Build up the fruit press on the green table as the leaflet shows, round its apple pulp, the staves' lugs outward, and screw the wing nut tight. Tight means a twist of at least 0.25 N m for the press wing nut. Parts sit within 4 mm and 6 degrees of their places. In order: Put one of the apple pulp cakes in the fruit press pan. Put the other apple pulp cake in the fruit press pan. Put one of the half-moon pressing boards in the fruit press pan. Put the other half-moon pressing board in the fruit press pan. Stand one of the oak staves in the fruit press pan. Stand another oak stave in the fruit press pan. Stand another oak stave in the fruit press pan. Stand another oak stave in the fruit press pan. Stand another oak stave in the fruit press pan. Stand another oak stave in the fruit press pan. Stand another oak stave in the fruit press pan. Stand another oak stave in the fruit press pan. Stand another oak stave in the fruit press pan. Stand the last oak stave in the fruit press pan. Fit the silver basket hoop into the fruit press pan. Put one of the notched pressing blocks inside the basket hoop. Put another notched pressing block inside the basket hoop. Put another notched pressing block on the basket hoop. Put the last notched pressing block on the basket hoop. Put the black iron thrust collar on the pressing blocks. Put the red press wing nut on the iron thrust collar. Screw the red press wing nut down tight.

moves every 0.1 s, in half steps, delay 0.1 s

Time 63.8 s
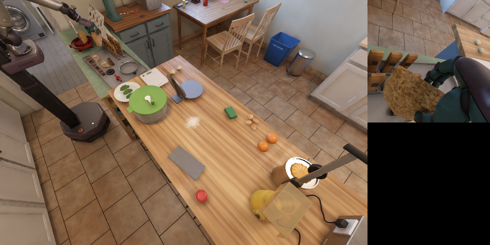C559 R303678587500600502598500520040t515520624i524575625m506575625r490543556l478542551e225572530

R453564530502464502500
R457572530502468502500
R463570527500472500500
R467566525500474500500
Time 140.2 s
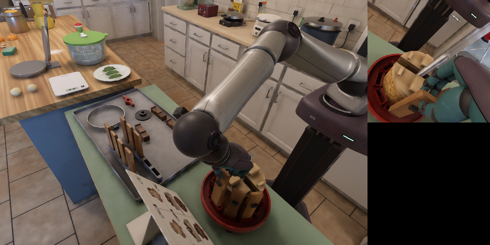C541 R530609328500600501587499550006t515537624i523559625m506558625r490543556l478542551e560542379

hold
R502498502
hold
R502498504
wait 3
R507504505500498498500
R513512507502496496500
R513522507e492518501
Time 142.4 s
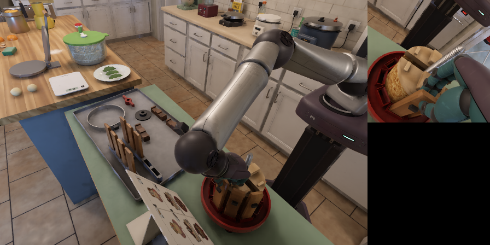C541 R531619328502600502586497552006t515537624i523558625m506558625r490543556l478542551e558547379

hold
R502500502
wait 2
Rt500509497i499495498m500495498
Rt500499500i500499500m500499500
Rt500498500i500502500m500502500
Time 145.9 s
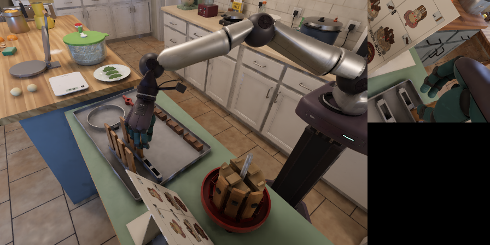C541 R472619363501600500465500406017t515531624i523563625m506563625r490540566l479539559e560546417

R417526498500582504500
R441522493500558504500
R467514495
R487504495502514502500
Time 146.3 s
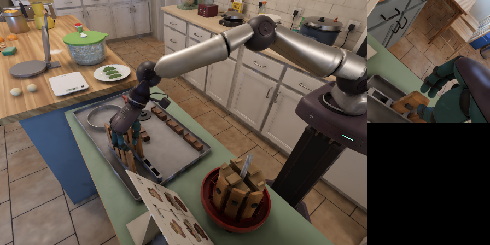C541 R459623363501600499428500430017t515531624i523563625m506563625r490540566l479539559e558546409

R498500498
hold
R504498500500500502500
hold
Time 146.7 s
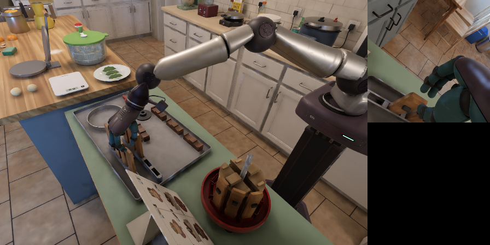C541 R458624363500600500426500433017t515531624i523563625m506563625r490540566l479539559e557546407

R504498500
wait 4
R504500498
hold
hold
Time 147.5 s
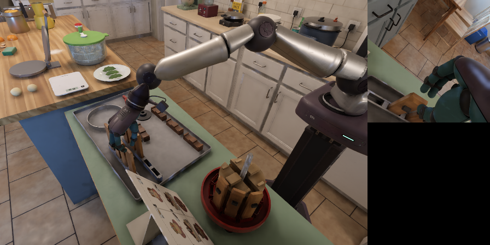C541 R458624362500600500426500433017t515531624i523563625m506563625r490540566l479539559e558546407

R504512498t500498500i500503500m500503500
R504526496
R502540496t500498500
R502542498
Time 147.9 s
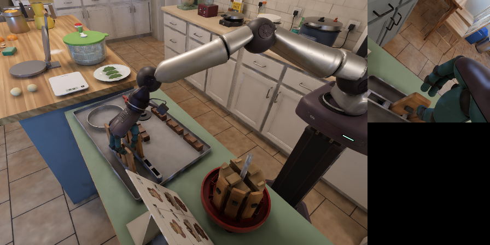C541 R458627362500600500426500433021t515529624i523565625m506565625r490540566l479539559e557547407

R502532500
hold
hold
hold
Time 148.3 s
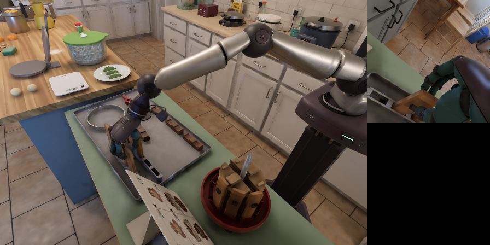C541 R458632362500600500426500433022t515528624i523565625m506565625r490540566l479539559e556551407

hold
Rt500505500i500496500m500495500
hold
Rt500505500i500496500m500495500
Rt500504500i500496500m500495500
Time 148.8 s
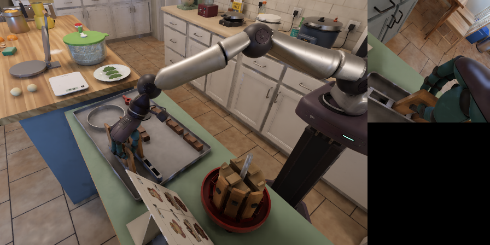C541 R458632362500600500426500433014t515532624i523562625m506561625r490540566l479539559e556551407

Rt500504500i500496500m500495500
Rt500502500i500495500m500497500
Rt500500499i500497500m500500499
Rt501509497i500497499m500496498
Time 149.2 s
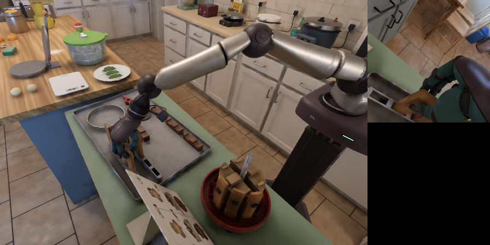C541 R458632362500600500426500433009t515533625i524558626m506558626r490540566l479539559e556551407

Rt502517494i499495497m500492496r500500497l500500497
Rt502522492i498492496m499489495l501500497
R504478500t502520493r500500497e498496502
R504444500r500500497l501501498e506476503
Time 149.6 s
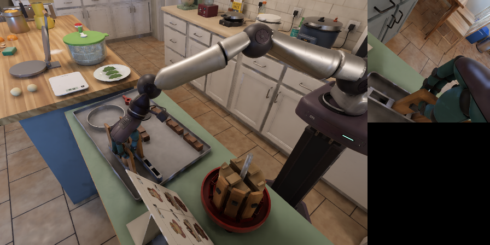C541 R458632362500600500426500433007t515536624i523558625m506557625r490540563l479539557e556551407

R508418497500494500500l500500498e511464505
R518410496500486500500i499491497r500500497l500500498e513460509
R537428491500466500500r500501497l500500498
R563450484500444500500
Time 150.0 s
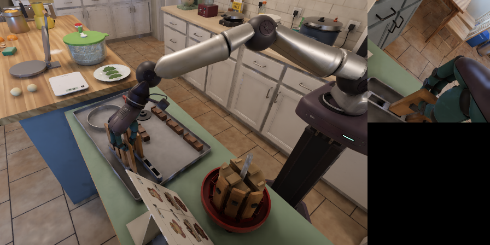C541 R459620361500600500429500429006t515536624i523558625m506557625r490540560l479540554e558546408

R586470476500422500500r500501497l500501498
R600478473500408500500
R610482468500400498500
R613484467500396498500r500501499l500501499
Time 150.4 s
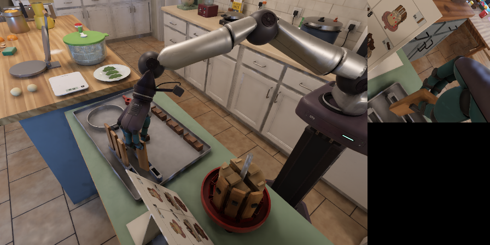C541 R474615357499600501471500404006t515536624i523558625m506557625r490541557l478541552e560543414

R615484467500394498500
R615484467500392498500
R615484467500392498500
R615486467500392498500
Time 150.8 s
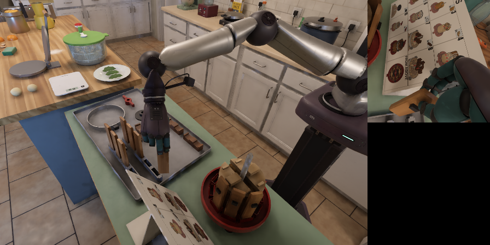C541 R490613352499600501523501403006t515536624i523558625m506557625r490542556l478542551e560544414

R615486467500394498500
R615484467500394498500e497496464
R615486467500394498500
R615488467500394498500
